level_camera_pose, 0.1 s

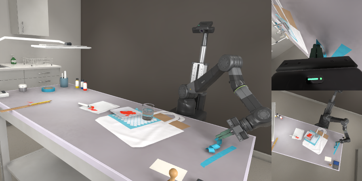R 453 416 849, -75 63 20, 48 72 -50, 2. Camera 450, 2 23 97, 100 -7 0
R613604462425563520548572450002

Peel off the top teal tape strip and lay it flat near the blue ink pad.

R613604462425563521547572449000
